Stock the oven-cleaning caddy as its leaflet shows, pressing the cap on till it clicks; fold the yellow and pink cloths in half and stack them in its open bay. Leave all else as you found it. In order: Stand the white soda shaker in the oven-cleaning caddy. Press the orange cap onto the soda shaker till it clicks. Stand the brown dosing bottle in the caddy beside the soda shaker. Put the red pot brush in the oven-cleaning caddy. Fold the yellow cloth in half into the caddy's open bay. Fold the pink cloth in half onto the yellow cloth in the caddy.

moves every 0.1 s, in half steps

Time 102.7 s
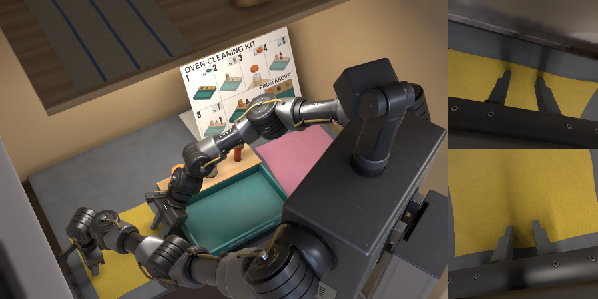C551 R449873472454585473448500586031e531782508 L404874444494600496448500585040e469797406

R501510498501500498490 L499508502499500502490
R503510499499500497490 L500508500500500500490
R503510499499500497490 L499508497500500500490
R502510501501500498490 L498508499500500500490
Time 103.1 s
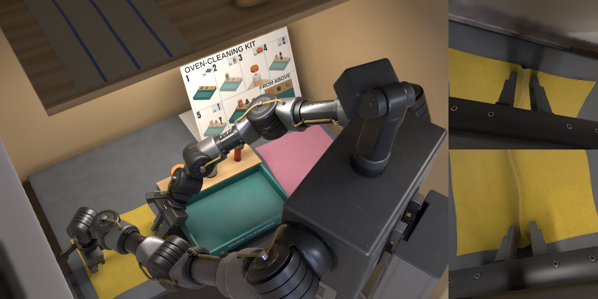C551 R449873472454585473448500586015e531782508 L404874444494600496448500585017e469798406

R502510501501500498490 L500508500500500500490
R502510501499500497494 L500508500500500500492
R502508501499500497494 L498508499500500500494
R501500503
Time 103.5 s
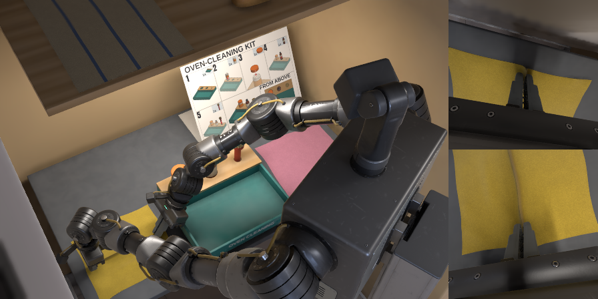C551 R449873471455585472448500585004e531782508 L404874444494600497448499585004e469798406

R500490504 L500508500
R498482503501500498495 L500500500498500499495
R497478501 L498490499
R498486499 L498480499
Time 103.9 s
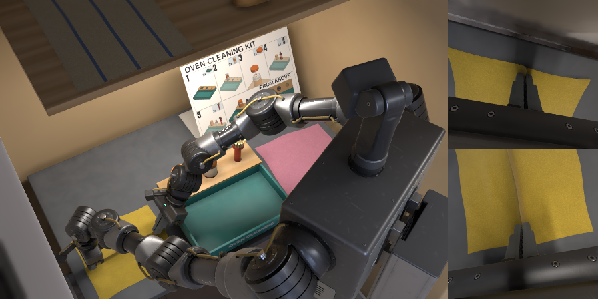C551 R449870472455585473448500586002e531780510 L404873445494600496448500586002e469798406

L501476498
hold
L501496498
hold
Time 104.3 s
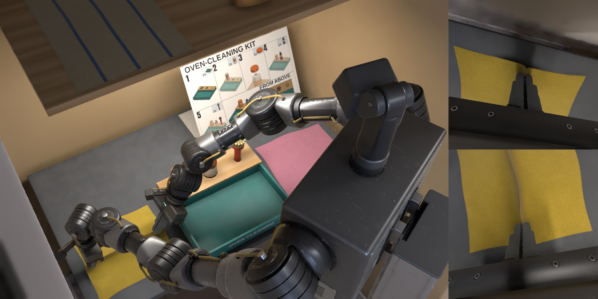C551 R449869472455585473448500586002e531780510 L404870444494600496448500586002e470799405

hold
hold
hold
R503498499
R503498499
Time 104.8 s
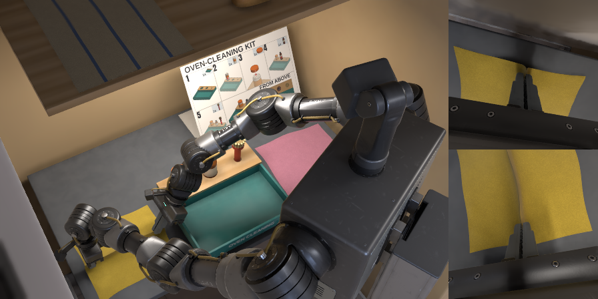C551 R449869471455585473448500586002e531780511 L404870444494600496448500586002e470799405

hold
hold
R501462498509500505500 L499462497508500507500
R502426497517500510500e500456541 L500424496517500511500
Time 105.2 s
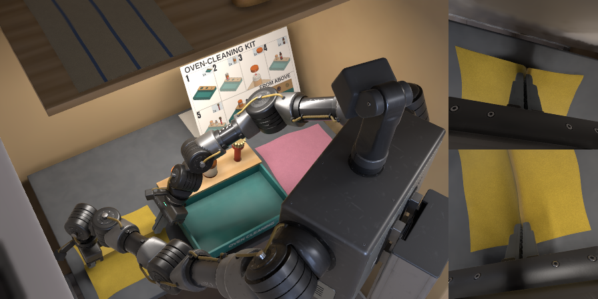C551 R449867471454585475448498586002e531778513 L403868444492600498448498586002e471801404

R504408497522500510500 L505408496521500512500
R507410499521500507500 L507410499521500512500
R516418509520500504500 L514416508519500511500
R527424517520500504500e498448529 L527424517518500508500
